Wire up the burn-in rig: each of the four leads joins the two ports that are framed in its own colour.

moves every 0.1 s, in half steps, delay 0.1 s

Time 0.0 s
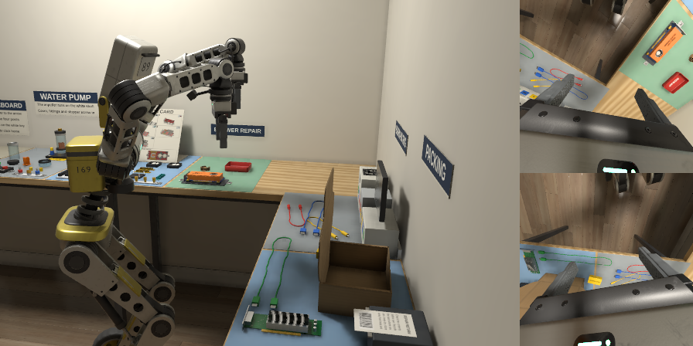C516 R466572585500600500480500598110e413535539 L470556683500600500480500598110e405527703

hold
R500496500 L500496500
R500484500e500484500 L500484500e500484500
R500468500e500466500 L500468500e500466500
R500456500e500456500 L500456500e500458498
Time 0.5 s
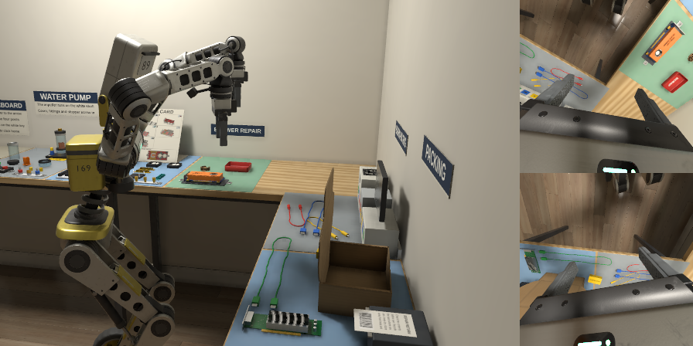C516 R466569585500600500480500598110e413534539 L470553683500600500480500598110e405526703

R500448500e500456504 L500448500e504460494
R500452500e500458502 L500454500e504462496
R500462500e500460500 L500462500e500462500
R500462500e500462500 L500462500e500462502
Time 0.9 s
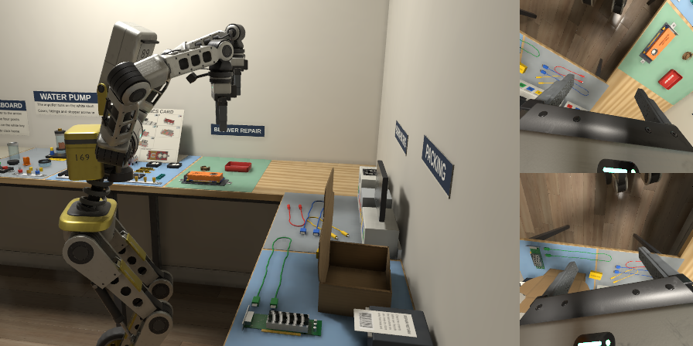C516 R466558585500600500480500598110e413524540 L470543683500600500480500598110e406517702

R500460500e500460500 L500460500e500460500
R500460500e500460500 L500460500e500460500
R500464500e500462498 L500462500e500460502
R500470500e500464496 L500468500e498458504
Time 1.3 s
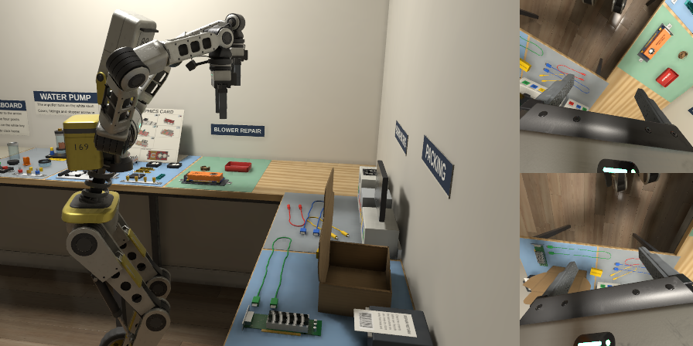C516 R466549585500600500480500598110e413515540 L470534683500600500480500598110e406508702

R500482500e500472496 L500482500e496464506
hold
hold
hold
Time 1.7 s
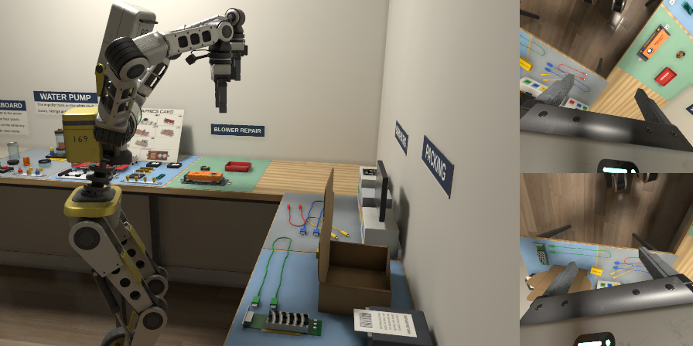C516 R466546585500600500481500598110e413509539 L470531683500600500480500598110e405501703

hold
L500498500
R500498500 B500500493
B500500480
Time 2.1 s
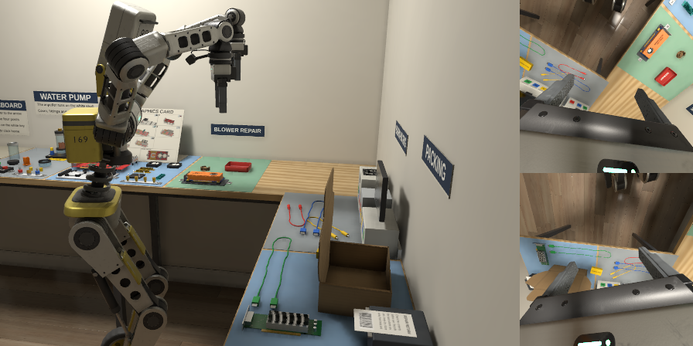C516 R466546585500600500481500598110e413509539 L470531683500600500480500598110e405502703

B500500465
L500500496 B500500452
R498500498 B500500442
R498500498 B500500435
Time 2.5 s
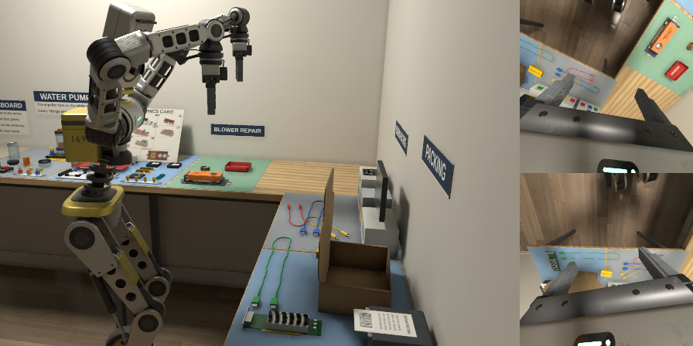C516 R459546573500600500492500600110e403509535 L475531669500600500492500600110e412502698

L500498498 B500500431
R500500498 B500500430
B500500433
B500500440
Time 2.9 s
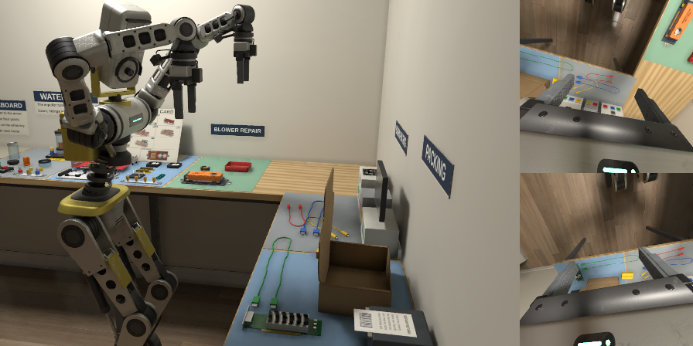C516 R443546553500600500514500599110e381510528 L479531644500600500513500599110e424502686

B500500450
B500500462
R502500502 B500500476
L500500504 B500500489
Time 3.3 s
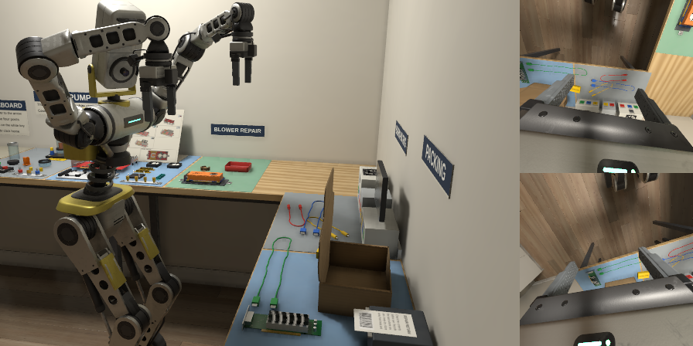C516 R430546542500600500528500596110e363510526 L479531628500600500527500596110e431502675

R502498504 B505500492
B513500482
R502502498 B522499467
L504502494 B529499454
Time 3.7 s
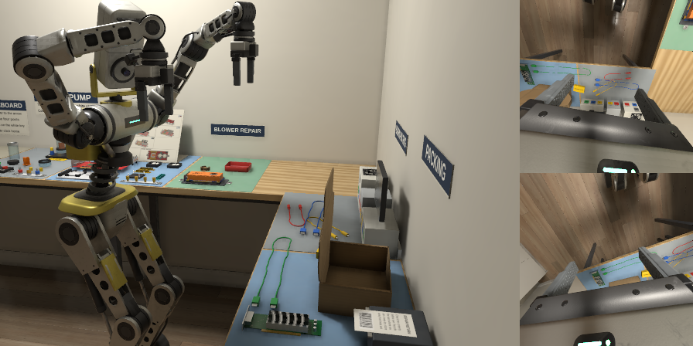C516 R429546539500600500532500595110e361509526 L482530622500600500532500595110e435502672

B536498444
R500500498 B542498435
R500500498 B545497430
L500502496 B546497428
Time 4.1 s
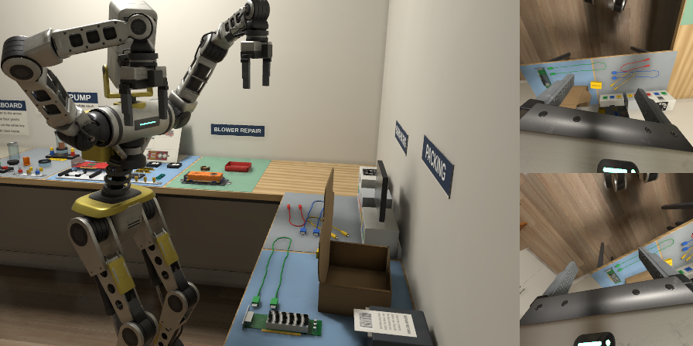C516 R426546522500600500549500587110e357509522 L493531594500600500548500588110e454502654

B546497428
B544497430
B541497436
B535498445
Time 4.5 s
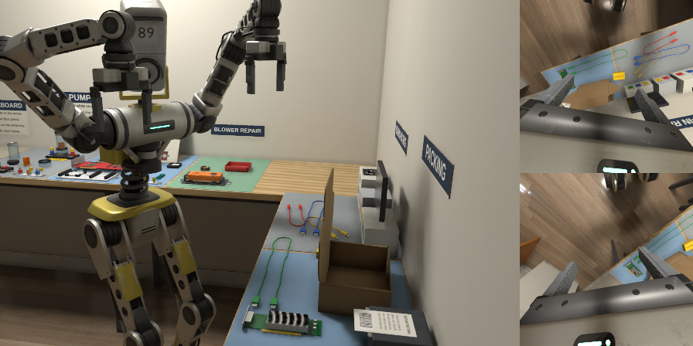C516 R418546502500600500567500575110e351510518 L499531558500600500566500575110e474502625

B528499455
L500498504 B521499467
R500498502 B513500481
hold
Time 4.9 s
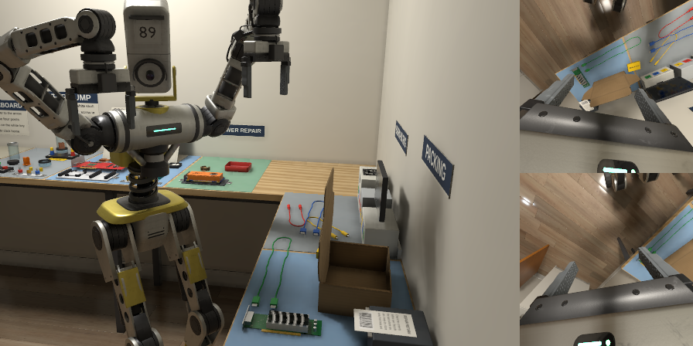C516 R412546492500600500575500566110e346510516 L499531537500600500575500566110e484502604

R502498504 L502500506
R500498504 L500498506
hold
hold
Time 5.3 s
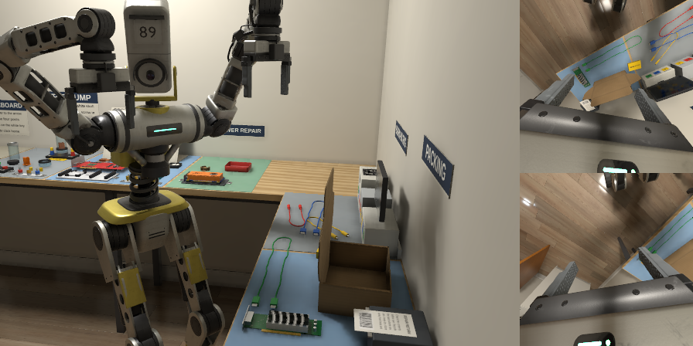C516 R412546492500600500576500566110e346509516 L499531537500600500575500566110e485502603

hold
hold
L500510508500492500460
L500524518502484502460e526500526
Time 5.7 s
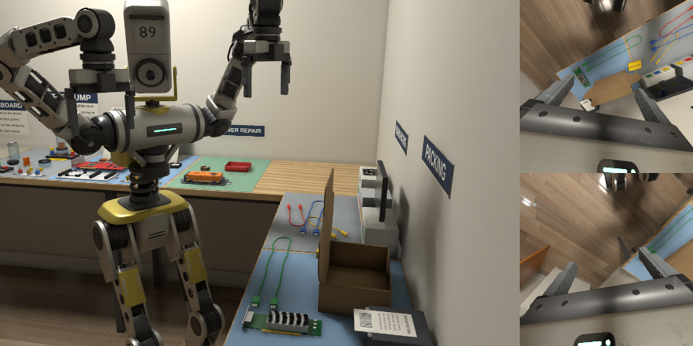C516 R412546492500600500576500565110e346509516 L499531537500600500575500566110e485502603

L502544534504470506460e548506544
L504562548506454508460e558510560
L504576558506444508461e562514570
L506582562504438510500e568526574
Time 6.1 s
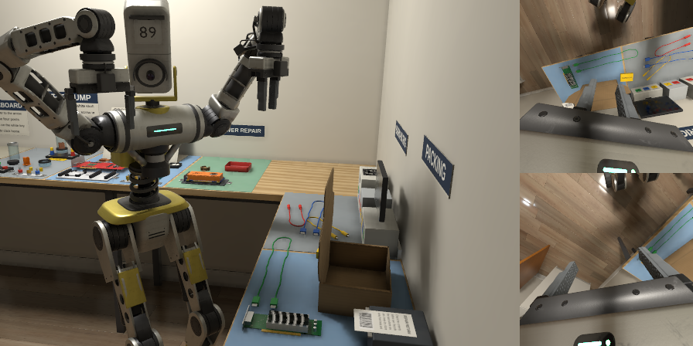C516 R412546492500600500576500565110e346509515 L500542546495600503554500584026e494502612

L512584564504436510500e566536576
L518586564504436512500e564548574
L524584560502436512500e562560574
L532582558500434512500e556566576
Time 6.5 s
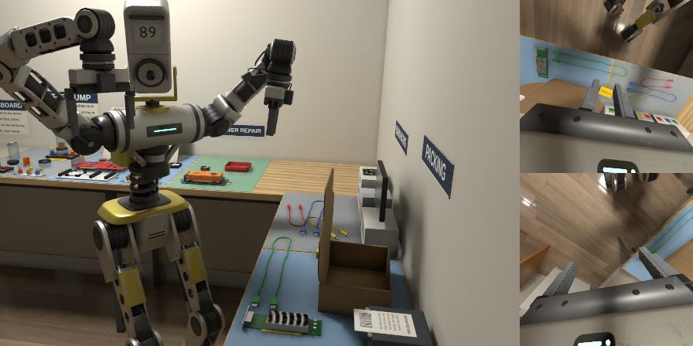C516 R412546492500600500576500565110e346509515 L503561559486599501508501600026e508510629

L538580556500434512500e552576580
L544578556498436512500e544584582
L550576554496436510500e530588584
L556576552496436510500e518590582
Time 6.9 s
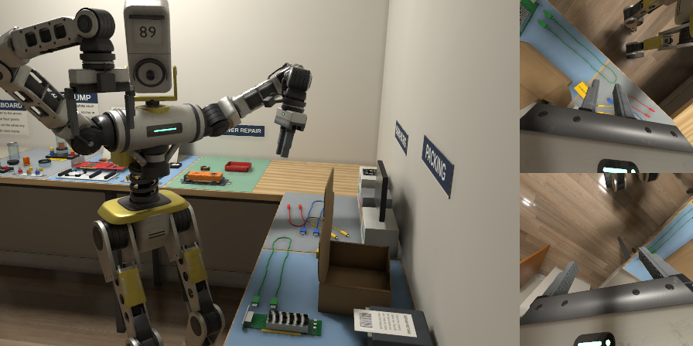C516 R412546492500600500576500565110e346509515 L512579572479597490460500592026e520527647

L560576548494436508500e506586578
L562576546494434508500e496582574
L566574544492434506500e488578566
L570574540492436504500e480564562
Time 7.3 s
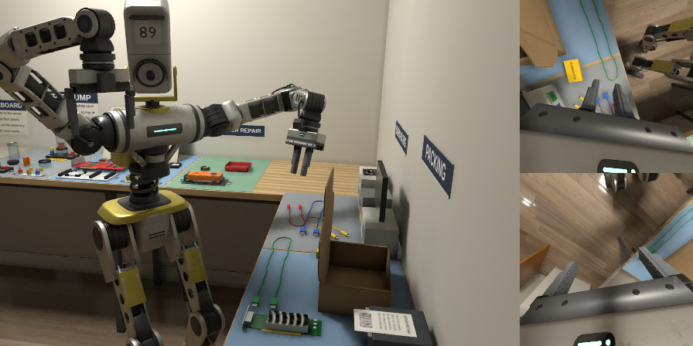C516 R412546492500600500576500565110e346509516 L525596582481595476420500561026e522546664

L574574538492436504500e478552552
L576574536492436502500e478544542
L580574534492436500500
L582574534492434500500
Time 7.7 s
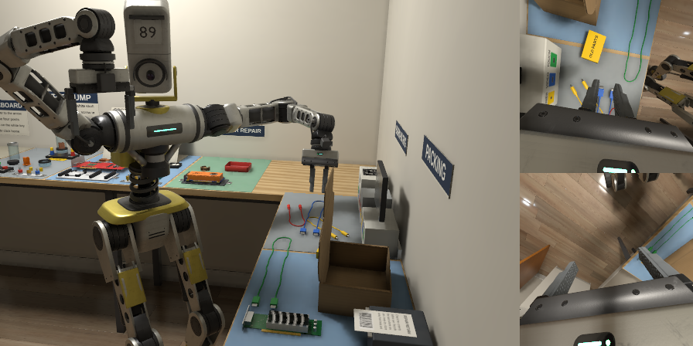C516 R412546492500600500576500565110e346509516 L542612591494593463401500516026e517559676

L580574534492436500500
L576574532494440498500
L562568526494452498500
L544558518496466498500
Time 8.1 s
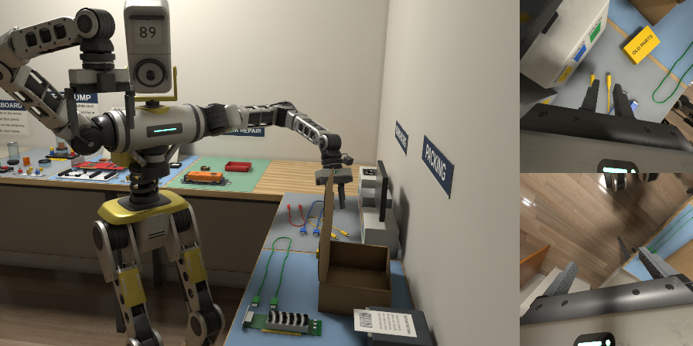C516 R412546492500600500576500565110e346509516 L559629598513591460405499469026e515563680

L524540510498480498500
L508524504
L502510500
hold
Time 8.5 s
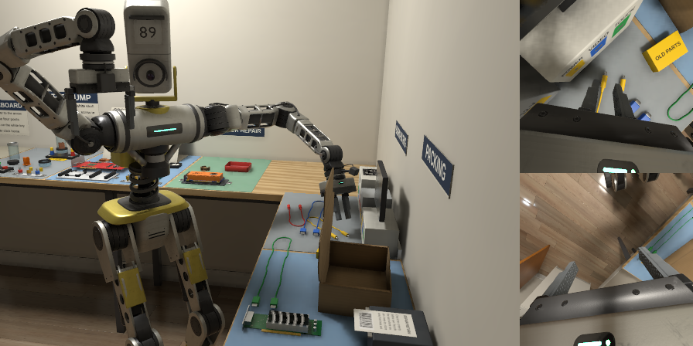C516 R412546492500600500576500565110e346509516 L564637600518590460410499457026e516563678

L500500500
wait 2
L502510498
L504522496500498498500
L504536494
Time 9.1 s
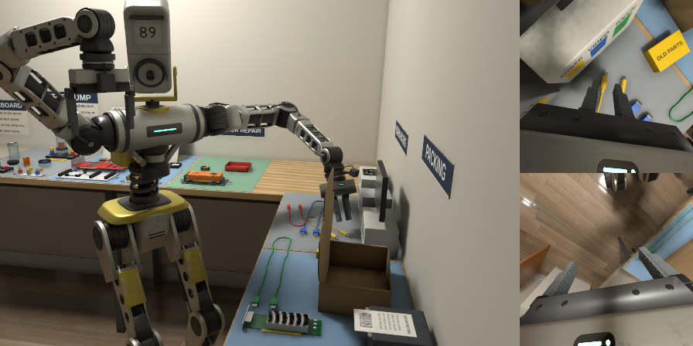C516 R412546492500600500576500565110e346509516 L564639600519590460410500457026e516562678

L504544494
Re500500500 L504544496e512508480
L502536498e508512486
L500522500e504506492
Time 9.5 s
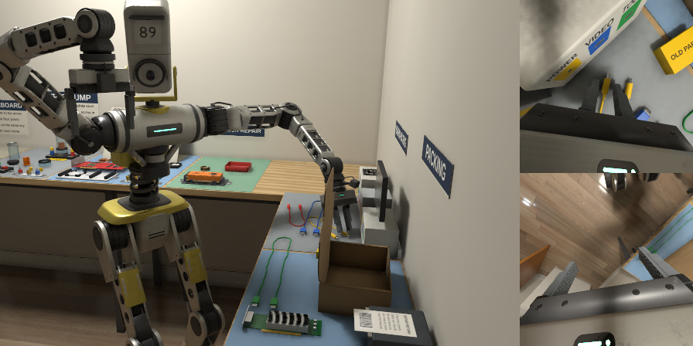C516 R412546492500600500576500565110e346509516 L565648599519590461410500457026e519563673

Le498502498
hold
L500504500
hold
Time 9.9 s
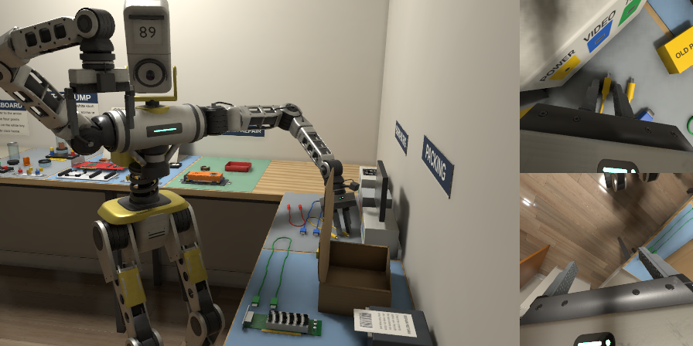C516 R412546492500600500576500565110e346509516 L565649599519590460410500457026e520564672

L500504500500498500474
hold
hold
hold
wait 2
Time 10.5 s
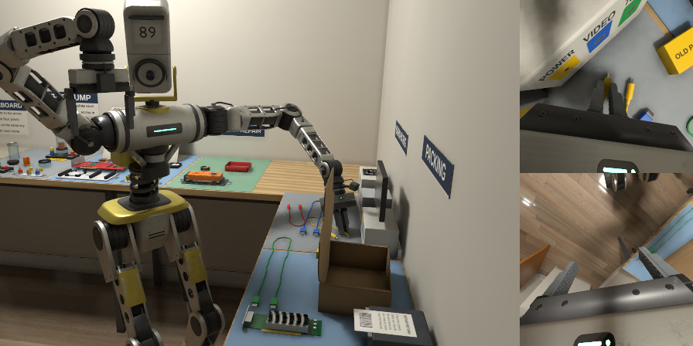C516 R412546492500600500576500565110e346509516 L565649598520590460410500456010e520564672

L500492502
L502476504502496500500
L504450510500482500500
L506434520500468500500
L508436534500452500500
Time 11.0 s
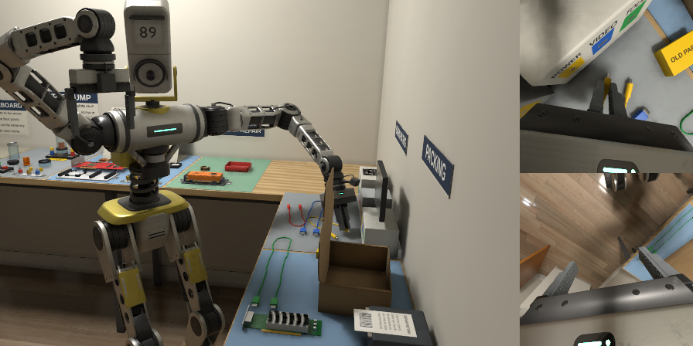C516 R412546492500600500576500565110e346509516 L565643600522590462413501451010e518563676

L510448544500442500500
L512466554500438500500
L514482560500436500500
L512498564500438500500
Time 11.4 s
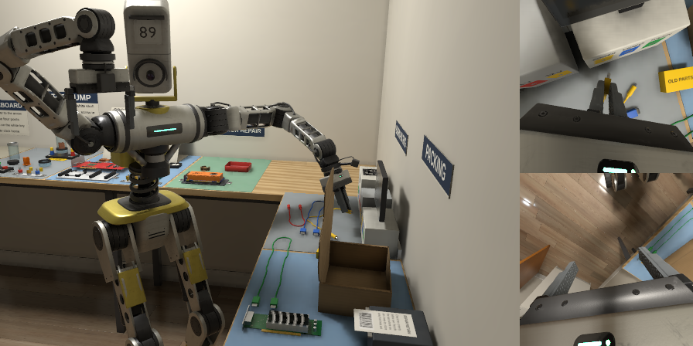C516 R412546492500600500576500565110e346509516 L567632609536590474440501420010e512564683

L510510562500442500500
L508524550500454500500
L506534534500470500500
L504530518500484500500
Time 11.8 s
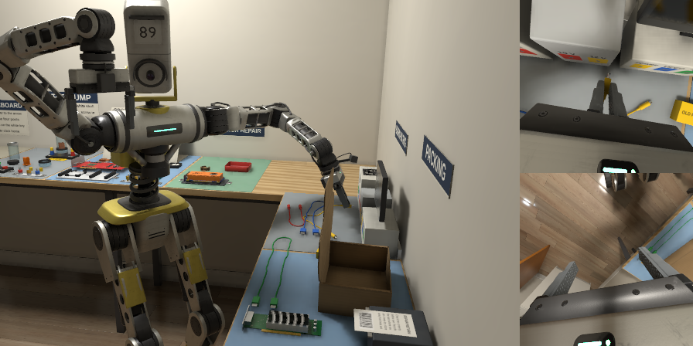C516 R412546492500600500576500565110e346509516 L570634622543590491478500402010e509564686

L500520506
L500508500
hold
hold
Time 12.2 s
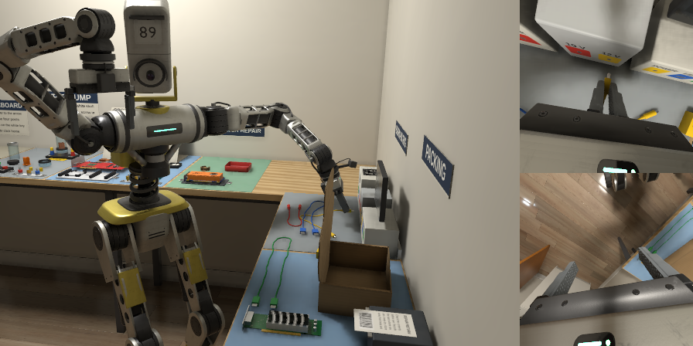C516 R412546492500600500576500565110e346509516 L570638624544590494485500401010e510564685

hold
hold
L510504502
L520506506498500502500
L522504504
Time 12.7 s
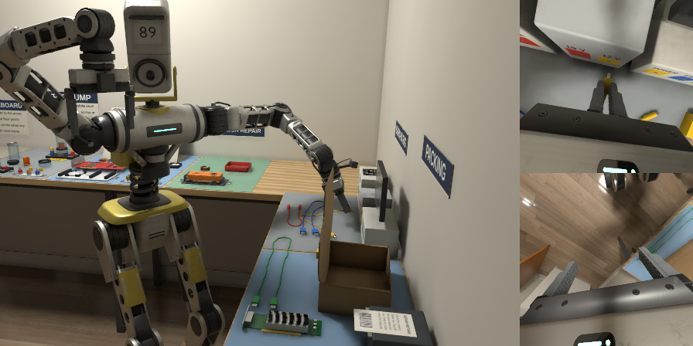C516 R412546492500600500576500565110e346509516 L572639625544590493485500401010e510564685

L520500498
L518500496
L518500498
L520500498
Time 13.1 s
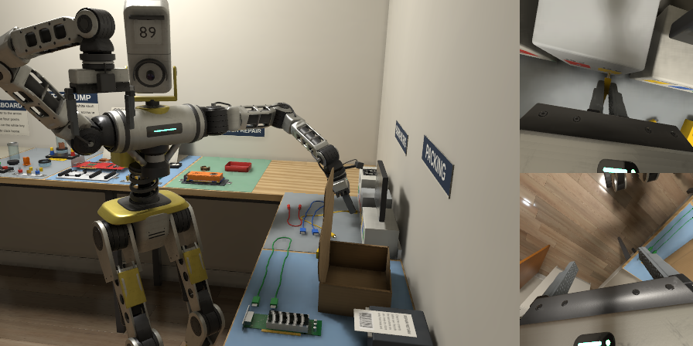C516 R412546492500600500576500565110e346509516 L576639625543590493485499401010e512564683

L522500496500502498500
L524500496500502494500
L528500494498500492500
L526500494
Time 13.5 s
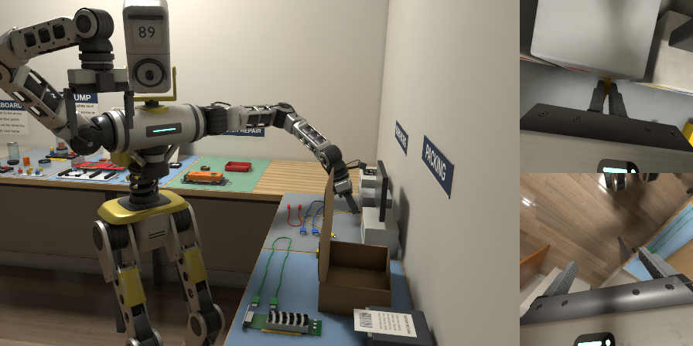C516 R411546492500600500576500565110e346509516 L578639624543590493484500401010e513564681

hold
hold
L510500496500500496500
L502500498500500500516
L500500498
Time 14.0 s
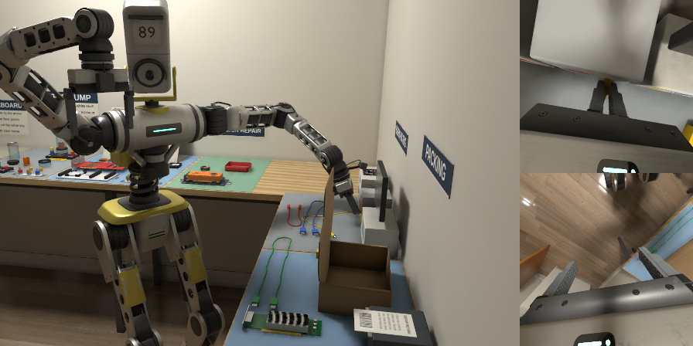C516 R412546492500600500576500565110e346509516 L579640624543590494485500401010e514564681

hold
hold
L500498500
L500488500
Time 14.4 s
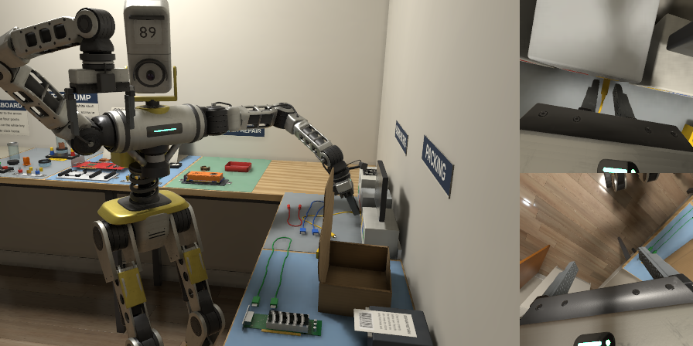C516 R412546492500600500576500565110e346509516 L579639624543590493485500401026e514564681

L498474496500504500500
L484462484500518500500
L472456470500532500500
L458472458500548500500
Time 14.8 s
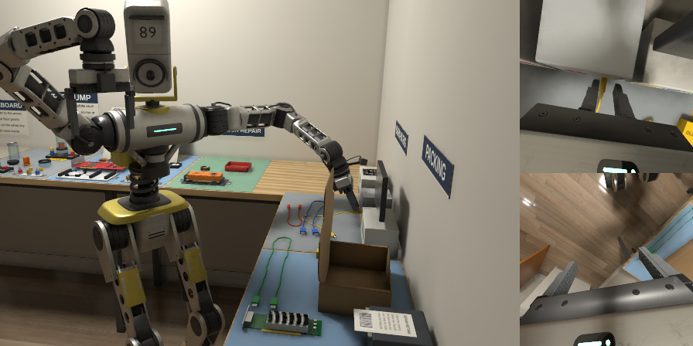C516 R412546492500600500576500565110e346509516 L577634622543590491479500402026e512564683

L450492448500560500500
L444504442500562500500
L444508442498562500500
L444510446498562500500
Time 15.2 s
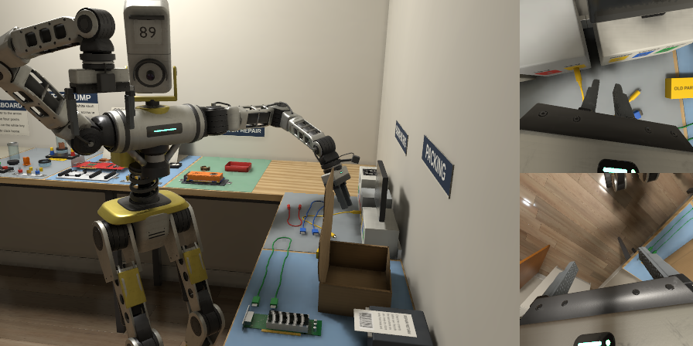C516 R412546492500600500576500565110e346509516 L567631612536590474441500419026e510564685

L448510450500558500500
L456518460500546500500
L468526470500534500500
L482524484500520500500
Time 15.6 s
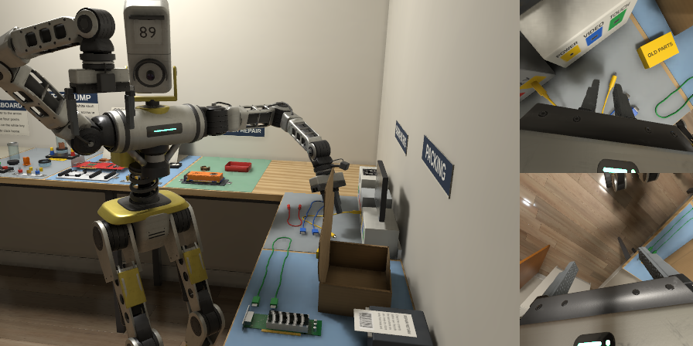C516 R412546492500600500576500565110e346509516 L556634601522590462413500450026e512564683

L494518496
hold
hold
hold
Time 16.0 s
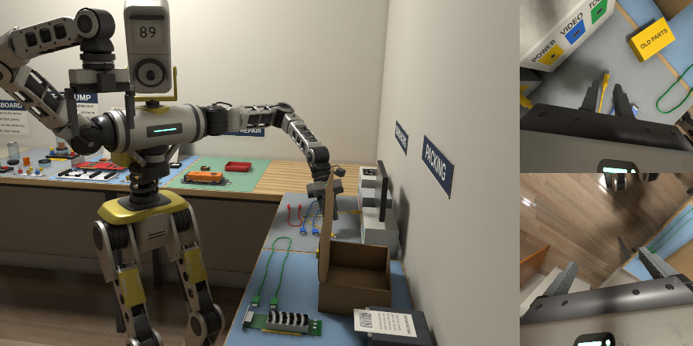C516 R412546492500600500576500565110e346509516 L553638599519590460409500458026e513564682

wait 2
L502510496500502500500
L502522492
L502536490502502502500
L504542490
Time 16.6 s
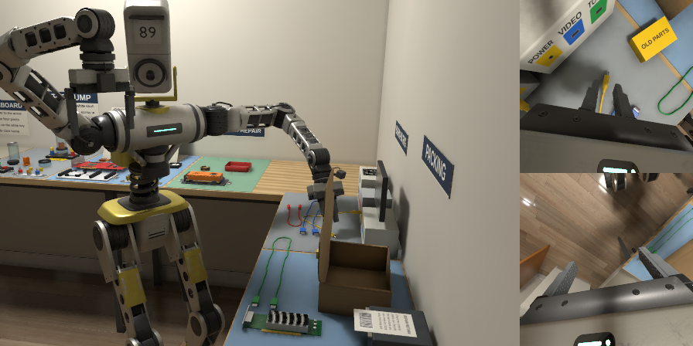C516 R412546492500600500576500565110e346509516 L553640598518590460409500459026e514564680

L504540492500502500500
L500534496
L498520500
L502506500
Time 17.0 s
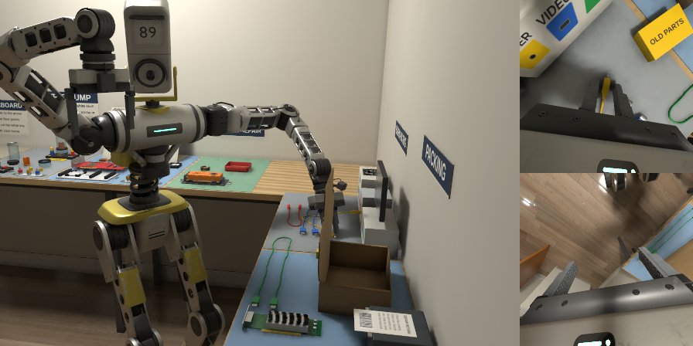C516 R412546492500600500576500565110e346509516 L554649596517590460408500460026e517565676

L502504500
hold
L502504500500500500474
hold
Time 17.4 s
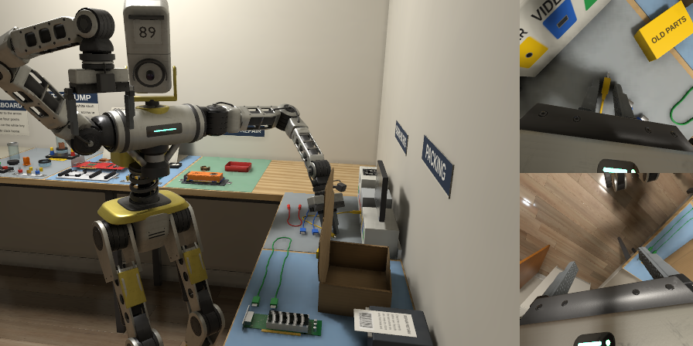C516 R412546492500600500576500565110e346509516 L554649596517590460408500460025e518565676

hold
hold
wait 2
L498492500
L500478502500496500500
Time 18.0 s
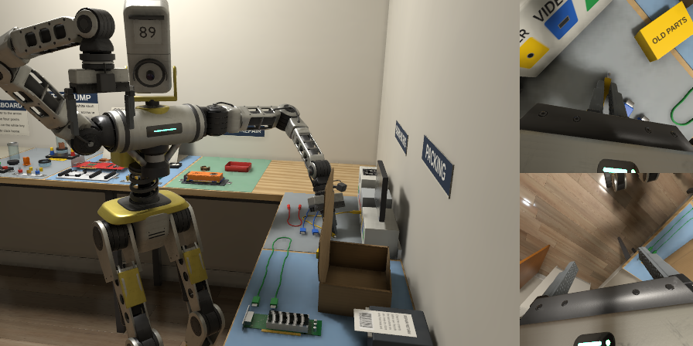C516 R412546492500600500576500565110e346509516 L554649596518590460408500460010e518565676

L510456504500480500500
L516446508500462500500
L522452510500448500500
L524462512500440500500
